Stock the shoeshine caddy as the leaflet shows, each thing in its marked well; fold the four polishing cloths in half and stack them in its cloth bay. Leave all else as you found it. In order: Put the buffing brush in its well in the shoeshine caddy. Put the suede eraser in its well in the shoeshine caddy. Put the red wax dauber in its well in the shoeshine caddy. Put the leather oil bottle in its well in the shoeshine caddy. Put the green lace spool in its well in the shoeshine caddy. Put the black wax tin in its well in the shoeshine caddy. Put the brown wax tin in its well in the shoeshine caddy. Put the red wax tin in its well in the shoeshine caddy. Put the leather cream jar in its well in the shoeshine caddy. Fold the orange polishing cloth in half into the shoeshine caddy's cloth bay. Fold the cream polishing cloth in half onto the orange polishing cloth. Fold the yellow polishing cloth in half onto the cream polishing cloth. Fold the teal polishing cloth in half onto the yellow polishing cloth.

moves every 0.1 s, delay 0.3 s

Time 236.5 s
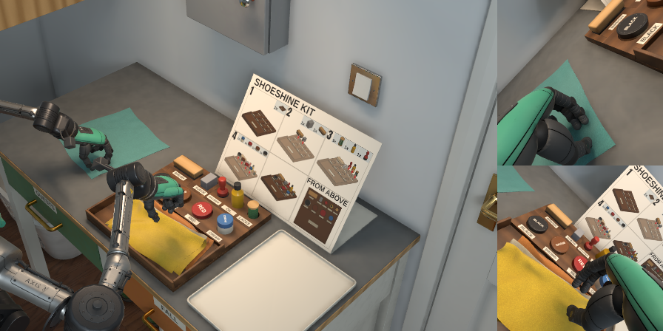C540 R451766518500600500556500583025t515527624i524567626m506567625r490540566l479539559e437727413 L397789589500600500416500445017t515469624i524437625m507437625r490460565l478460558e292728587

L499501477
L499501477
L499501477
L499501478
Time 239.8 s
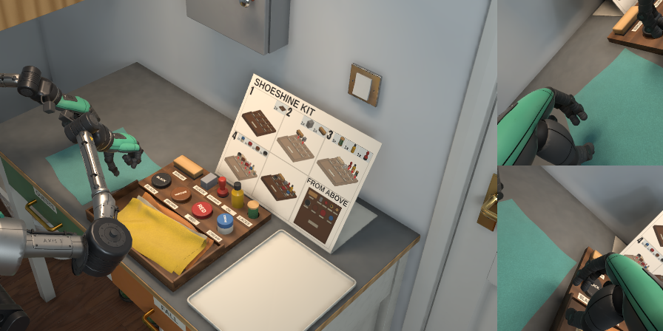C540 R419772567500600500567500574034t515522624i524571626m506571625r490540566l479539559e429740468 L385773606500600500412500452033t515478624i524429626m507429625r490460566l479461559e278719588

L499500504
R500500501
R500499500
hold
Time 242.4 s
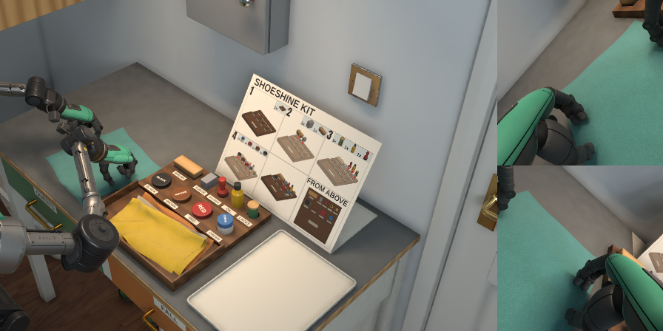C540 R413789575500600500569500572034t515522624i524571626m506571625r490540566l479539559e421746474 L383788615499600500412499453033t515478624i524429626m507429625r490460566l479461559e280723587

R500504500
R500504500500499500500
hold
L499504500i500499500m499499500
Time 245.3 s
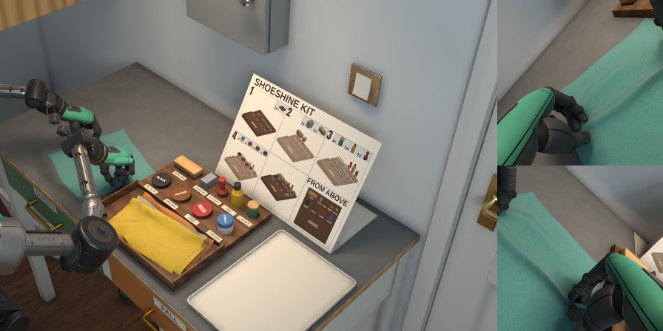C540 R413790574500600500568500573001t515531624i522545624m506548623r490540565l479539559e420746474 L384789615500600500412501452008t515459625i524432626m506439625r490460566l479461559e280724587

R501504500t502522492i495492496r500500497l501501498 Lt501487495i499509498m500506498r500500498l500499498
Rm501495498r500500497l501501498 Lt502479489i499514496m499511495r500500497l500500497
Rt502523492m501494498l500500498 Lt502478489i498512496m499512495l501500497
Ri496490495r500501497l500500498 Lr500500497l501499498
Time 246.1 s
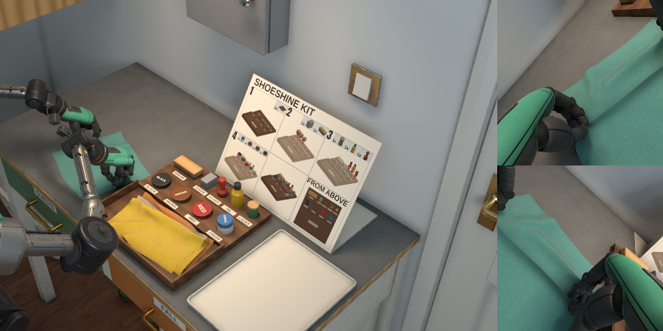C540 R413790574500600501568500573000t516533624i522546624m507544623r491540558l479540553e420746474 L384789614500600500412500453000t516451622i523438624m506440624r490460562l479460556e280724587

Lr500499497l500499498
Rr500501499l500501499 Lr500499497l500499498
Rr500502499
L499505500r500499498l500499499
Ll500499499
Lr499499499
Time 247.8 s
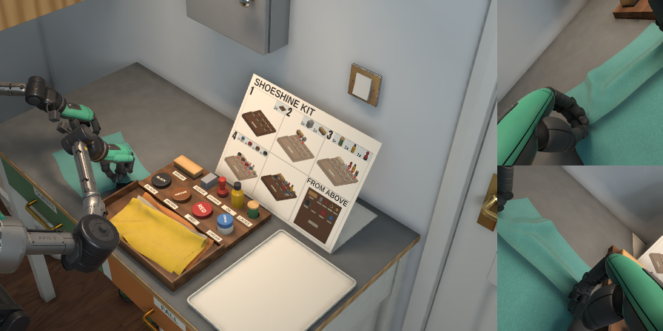C540 R413787575500600500569500572000t516533624i522546624m507544623r490543556l478542551e421746474 L384786615499600500412499452000t516451622i523438624m507440624r490457556l478458551e280723587

R500474500 L500473500
R499474500 L500473501
R500474500 L500473500
R500473500e505487506 L500473500
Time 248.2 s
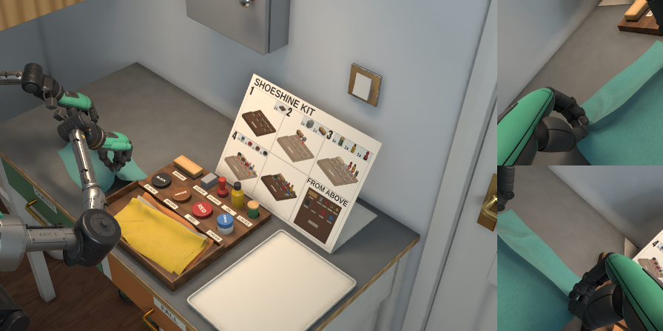C540 R413777575500600500569500572000t516534624i522547624m505543623r490543556l478542551e422743476 L384775614499600500412500452000t516451622i523438624m507440624r490457556l478458551e279721588

R500474499 L501473500
R500474500 L501474500
R500474500 L501473499
R500474499 L500473498e502490502
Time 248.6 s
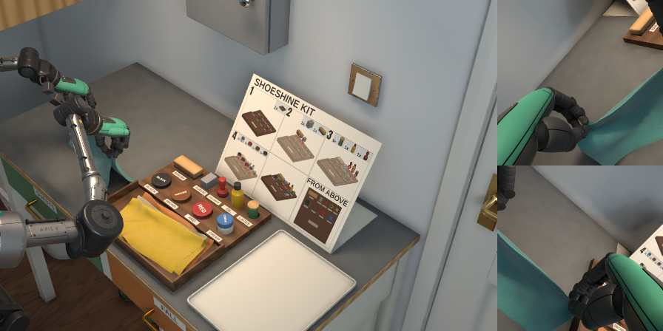C540 R413764575500600500569500572000t516534624i522547624m505543623r490543556l478542551e424737478 L384762615499600500412499452000t516451622i523438624m507440624r490457556l478458551e279717588

R501475496 L502475494
R503476492 L503477489
R506481487e512488492 L505483482499499500500
R507486482500499500500e517486486 L506489477
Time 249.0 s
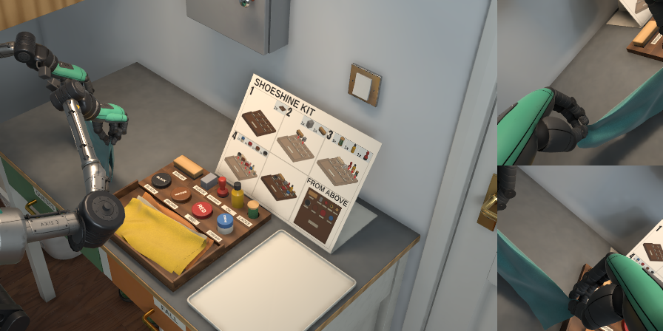C540 R413754575500600500569500572000t516534624i522547624m505543623r490543556l478542551e424734480 L384752614500600500412500452000t516451622i523438624m507440624r490457556l478458551e279714589

R509492478e516493481 L508494475500499500500
R510496476499499500500 L508498474
R510499476499498500500 L507500474500498500500
R509500476 L506501474
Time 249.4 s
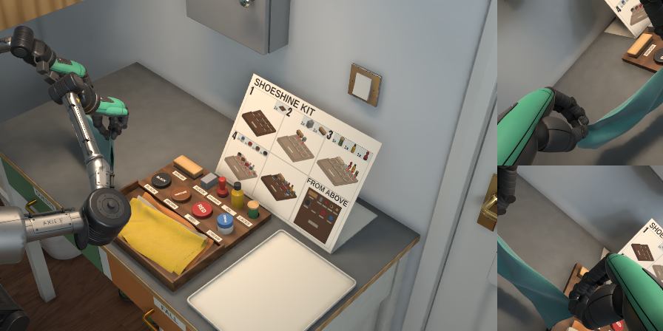C540 R416747568500600500568500573000t516534624i522547624m505543623r490543556l478542551e429729477 L386745606500600499413499452000t516451622i523438624m507440624r490457556l478458551e281713589

R510500476500499500500 L507500474500499500500
R510500476500498500500 L507500474500499500500
R510499476 L507499474500499500500
R510500476499499500500 L507500474500499501500
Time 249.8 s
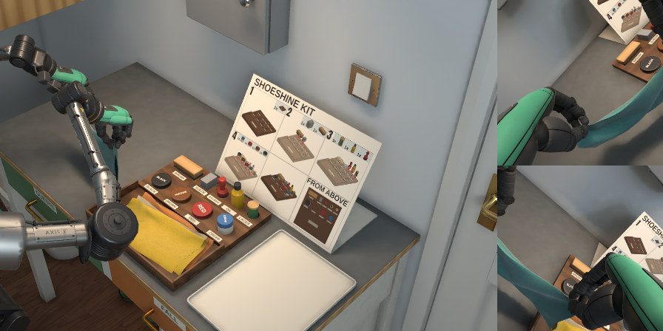C540 R420746558500600500567500574000t516534624i522547624m505543623r490543556l478542551e434730468 L389745595500600500414500450000t516451622i523438624m507440624r490457556l478458551e284713590

R509500476499499500500 L507500474500499501500
R509500476 L507499474500498500500
R510499476500499500500 L507499474
R510499476500498500500e506497472 L507500474500499500500e517499501
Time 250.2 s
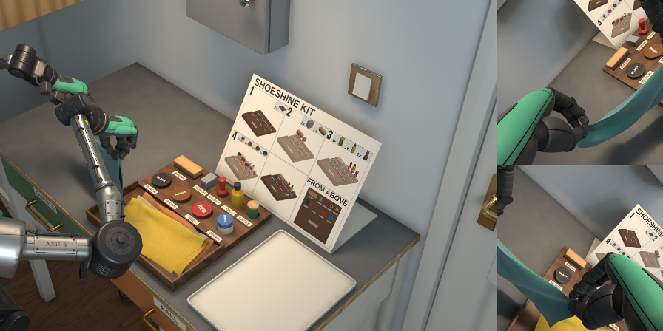C540 R425746546501600500565500576000t516534624i522547624m505543623r490543556l478542551e438732455 L393746582499600500415499448000t516451622i523438624m507440624r490457556l478458551e291715591

R510500476e505496472 L507500474500499500500
R510500476499498500500 L507499474500499500500
R510500476 L507500474500499500500
R509500476 L507500474500499500500
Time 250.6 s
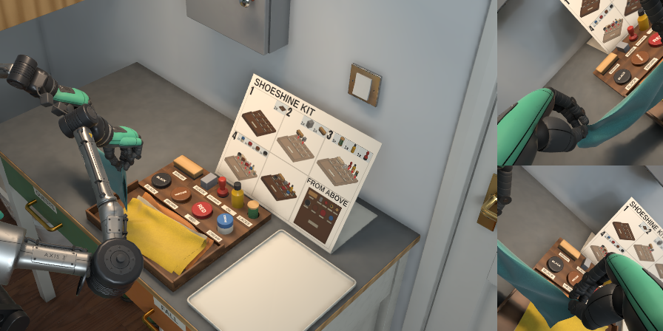C540 R429746537501600500564499577000t516534624i522547624m505543623r490543556l478542551e440732446 L395745572500600500416500446000t516451622i523438624m507440624r490457556l478458551e296715591

R509499476500499501500 L507499474500498500500
R510499476500498501500 L507499475
R510500476500498500500 L507500474500499500500
R510500477 L507500474500499500500
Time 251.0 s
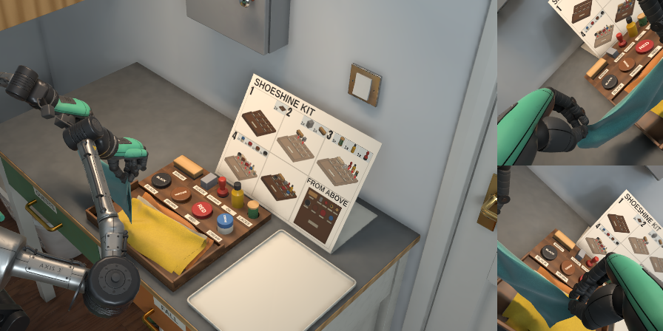C540 R433746527501600500563500578000t516534624i522547624m505543623r490543556l478542551e441731433 L399745561500600500417499445000t516451622i523438624m507440624r490457556l478458551e305716590

R510499476500499500500 L507499474500499500500
R510499476499499500500 L507499474500499500500
R510500476499498500500 L507500474500499500500e525497492
R510500476 L507500475500498500500
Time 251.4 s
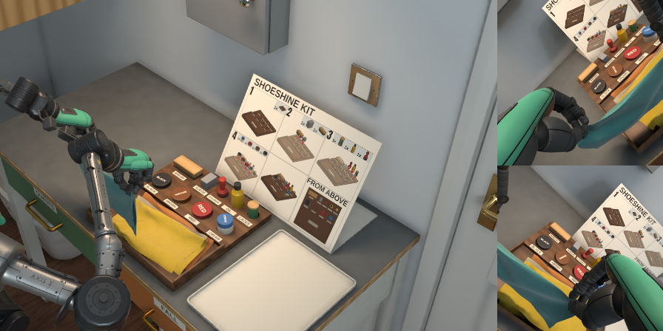C540 R437746517500600500561500579000t516534624i522547624m505543623r490543556l478542551e440727420 L402745550500600500418500443000t516451622i523438624m507440624r490457556l478458551e315717588

R510500476500499500500 L507499475
R509499476500499500500 L507500474500499500500
R508499478500499500500 L506500476500499500500
R508499480500498501500 L506499478500499500500
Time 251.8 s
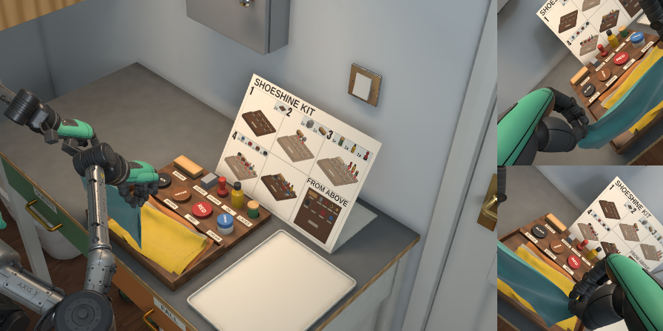C540 R442746506500600500559500581000t516534624i522547624m505543623r490543556l478542551e436721406 L405745538500600500419500441000t516451622i523438624m507440624r490457556l478458551e325717585

R507500483 L505499482500499500500e516495491
R506500487 L503500486e511491494
R503500492 L502500492e507490496
R502499495 L501500495e504492498
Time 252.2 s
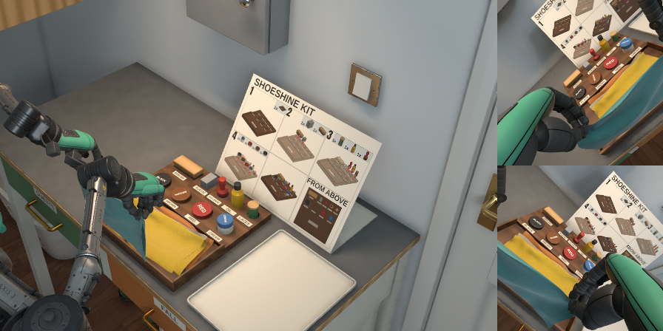C540 R445746497500600500557500582000t516534624i522547624m505543623r490543556l478542551e430708393 L408745528500600499420499440000t516451622i523438624m507440624r490457556l478458551e335717580

Le502495499
R500500499
L500500500
hold
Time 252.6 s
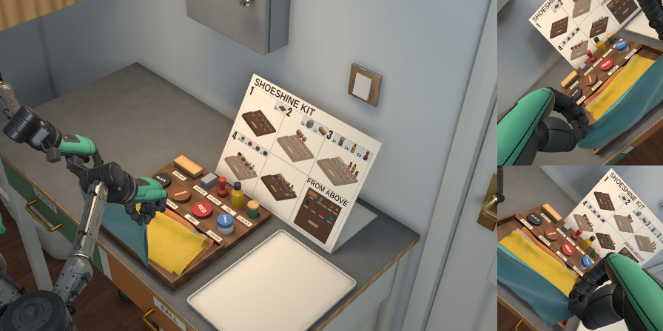C540 R447746494500600500557500582000t516534624i522547624m505543623r490543556l478542551e427701388 L409745525500600500420499440000t516451622i523438624m507440624r490457556l478458551e339713578

hold
hold
hold
hold
hold
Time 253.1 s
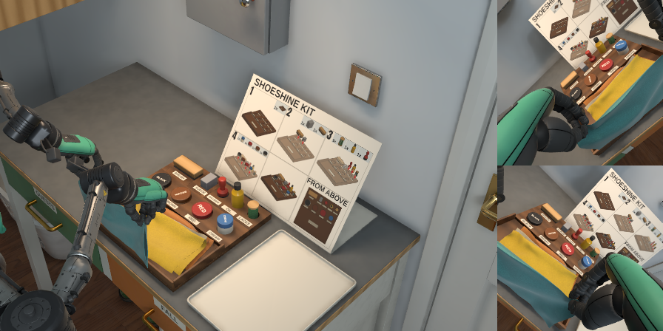C540 R447746493500600500557500582000t516534624i522547624m505543623r490543556l478542551e426700388 L409745525500600499420499440000t516451622i523438624m507440624r490457556l478458551e339713578

hold
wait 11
R500500499 L500501499
R500502498500499499500 L499502499500499500500
R499504497 L499504497
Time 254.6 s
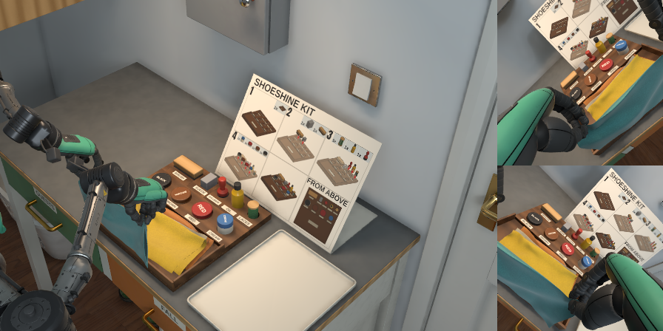C540 R447746493500600500557500582000t516534624i522547624m505543623r490543556l478542551e426700388 L409745525500600499420499440000t516451622i523438624m507440624r490457556l478458551e339713578

R498506495 L498506496
R498509494 L498509494
R498511493 L497511493
R499512494 L498512494501500500500
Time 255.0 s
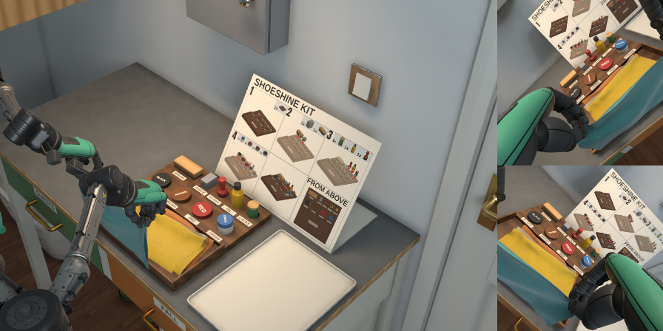C540 R446747493501600500557500582000t516534624i522547624m505543623r490543556l478542551e426699387 L408747524500600499421499439000t516451622i523438624m507440624r490457556l478458551e339713578

R500513496 L499513496
R502513500 L500513500
R504513504 L502513503
R506510507 L505511506
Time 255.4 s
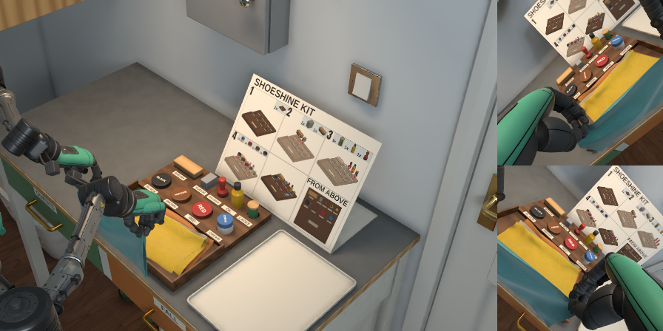C540 R446753490501600500557500582000t516534624i522547624m505543623r490543556l478542551e423694385 L408752521500600500421500439000t516451622i523438624m507440624r490457556l478458551e340716576

R507508508 L507509508
R509506509 L507507509
R509505509 L508506509e497498503
R509505509 L509505509
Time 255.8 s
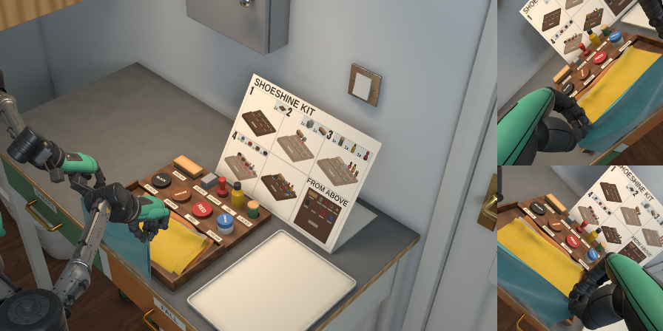C540 R448757492500600500557500582000t516534624i522547624m505543623r490543556l478542551e425698387 L409757523499600500421500439000t516451622i523438624m507440624r490457556l478458551e339718577

R509505509 L509504510
R509505510 L508505510
R509505510 L508505510
R509506509 L509506509
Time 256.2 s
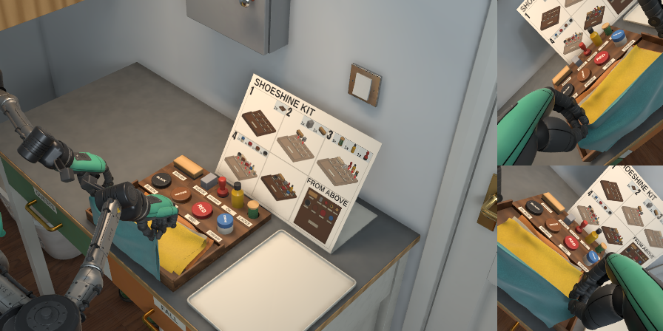C540 R452760496500600500557500582000t516534624i522547624m505543623r490543556l478542551e428706390 L413760527499600500421500439000t516451622i523438624m507440624r490457556l478458551e338718577

R509506509 L509506509
R509506509 L508507509
R508507508 L507507509
R508508508 L507507508
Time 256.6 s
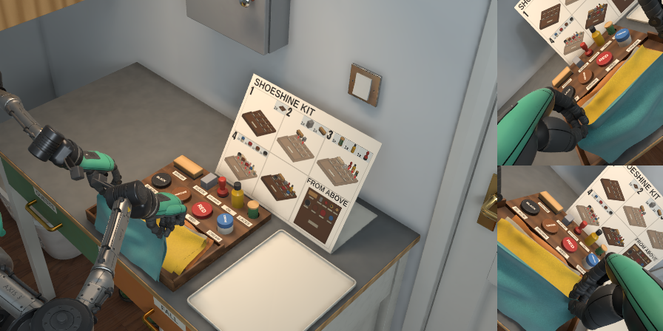C540 R456763500500600499557500582000t516534624i522547624m505543623r490543556l478542551e431713395 L417762531499600500421500439000t516451622i523438624m507440624r490457556l478458551e338719578

R508508508 L508508508
R508508508 L508508509
R508508508 L507508509
R508508509 L507508508
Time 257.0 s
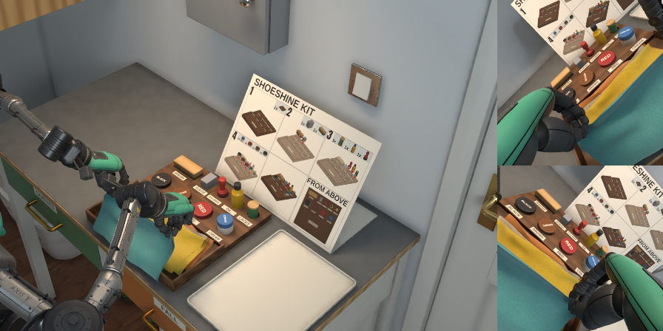C540 R459766504500600499557500582000t516534624i522547624m505543623r490543556l478542551e433719399 L420765535499600500421500439000t516451622i523438624m507440624r490457556l478458551e337720578

R507508509 L508508508e500500500
R508507508 L508507508e500499500
R509507508 L508507509
R508507509 L507507509
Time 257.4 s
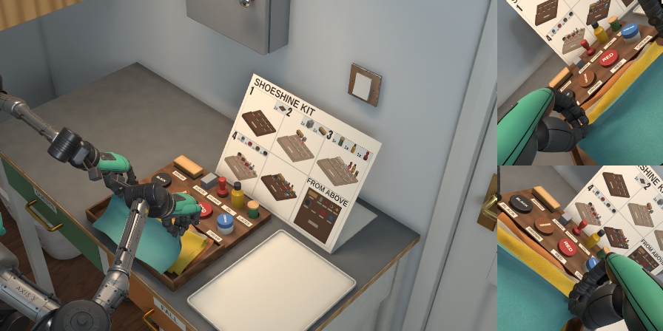C540 R463770508500600499557500582000t516534624i522547624m505543623r490543556l478542551e434724403 L424769538499600500421500439000t517451622i523438624m507440624r490457556l478458551e337721577

R508507509 L508507509
R508506509 L508506510
R509507509 L508506509
R508507508 L508507509
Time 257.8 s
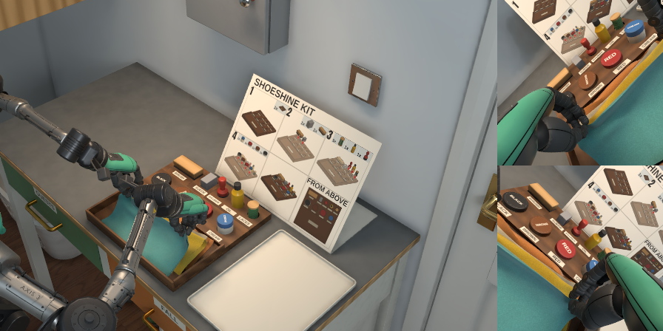C540 R466773511500600500557500582000t516534624i522547624m505543623r490543556l478542551e435728407 L427772542499600500421500439000t517451622i523438624m507440624r490457556l478458551e337722577

R508507508 L508508509
R508508508 L507508508
R507510507 L506509507
R505509505 L505509505
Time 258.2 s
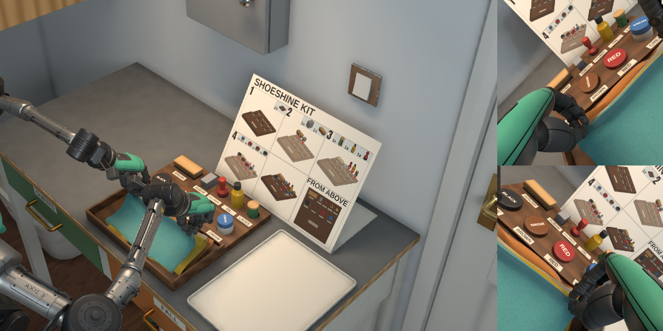C540 R470776515500600499556500583000t516534624i522547624m505543623r490543556l478542551e435732412 L431775546499600500421500439000t517451622i523438624m507440624r490457556l478458551e338723576

R504507503 L503507504
R502504502 L502504503
R501502502 L501502502
R501501501
